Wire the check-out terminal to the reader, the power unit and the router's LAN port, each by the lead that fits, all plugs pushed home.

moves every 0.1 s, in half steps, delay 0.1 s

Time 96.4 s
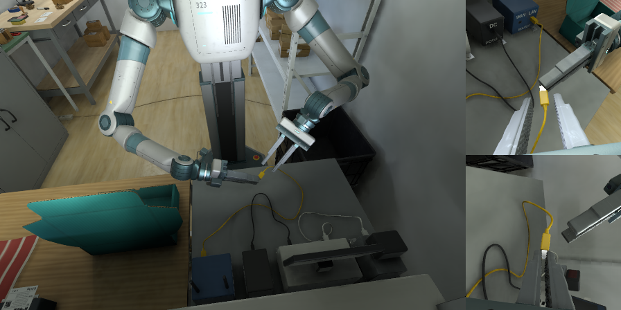C548 R515669371595532499531407479007e382636421 L524660379440571462423463552034e619628467

L465548491
L467544491
L474534493
L483524496
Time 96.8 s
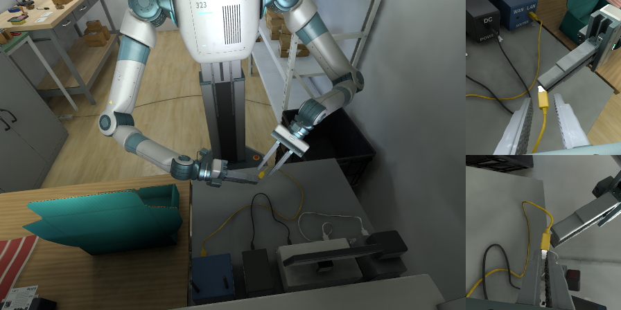C548 R515669371595532499531407479007e382636421 L519668377440571463423462552034e613633466

L489512498
R500498502
L498500500
hold
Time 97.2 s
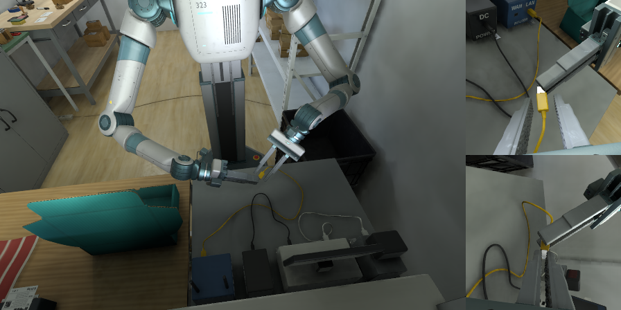C548 R515669371595532499531407479007e382636421 L517670377440571462423462552034e612634466

L500498502500502500466
hold
hold
L498498502
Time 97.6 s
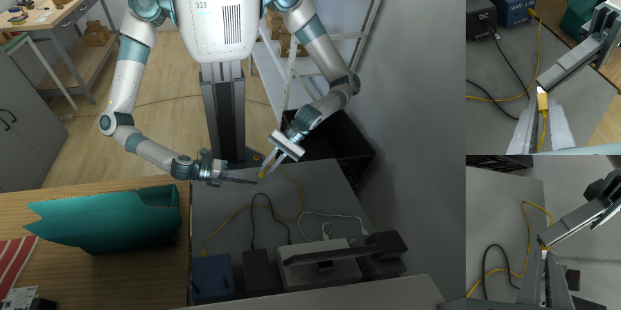C548 R515669371595532499531407479007e382636421 L517670377440571463424462552015e612634466

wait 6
R500498502500500500521
hold
L498496500
hold
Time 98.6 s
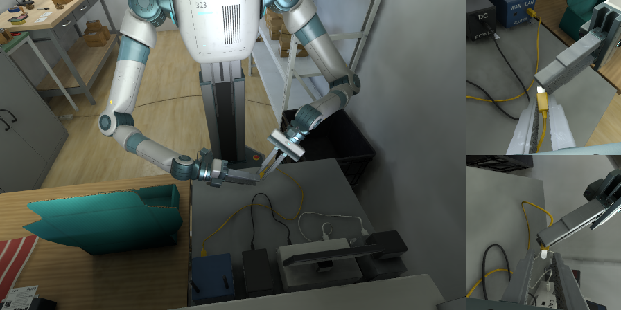C548 R515669371595532499531407479028e382636421 L517670377440571463424462553015e612634466

R492496500 L508498500500496498500
R483494498 L525500501499490494500
R468490495 L542502487498482490500
R457486491 L553502462497474486500
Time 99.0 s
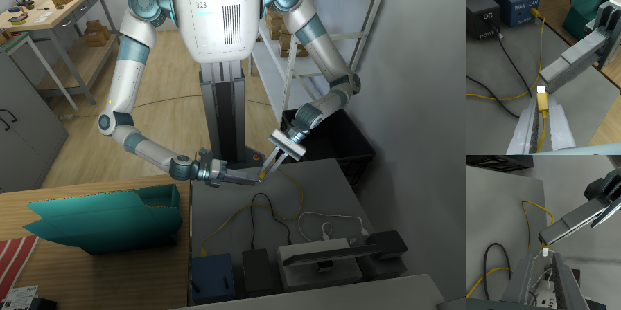C548 R513668371595532499531407479028e381635421 L519670376442572461421464550015e613634466

R455486490 L559502436496468482500
R461488492 L560504419495464479500
R474492495 L561506413493462479500
L561512413493460477500
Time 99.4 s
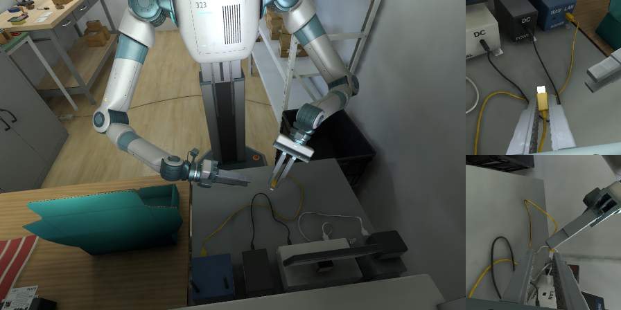C548 R506666369595532499531407479028e376634423 L530672363460576449409475533015e609636463

L561520415493460479500
L563532414493460477500
L563540414493460477500
L561544415493460477500
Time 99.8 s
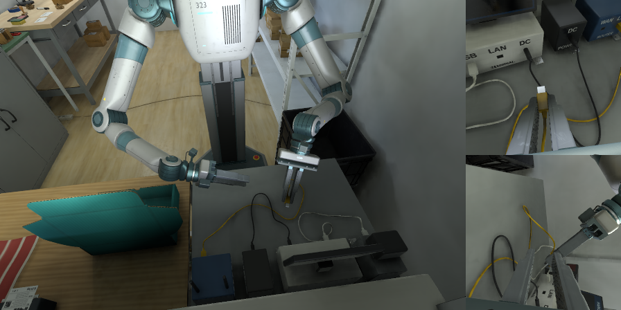C548 R505666369595532499531407479028e376634423 L540676350480578440402486515015e603639459

L557546418493462479500
L552544419494466483500
L541540427497476486500
L525532437498486492500
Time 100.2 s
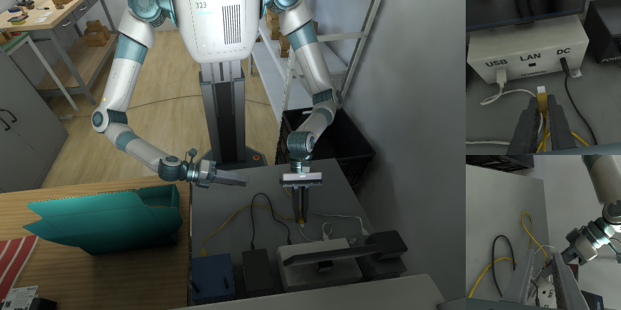C548 R505666369595532499531407479028e376634423 L549684336502577436400497494015e592643452

L513522456
hold
hold
hold
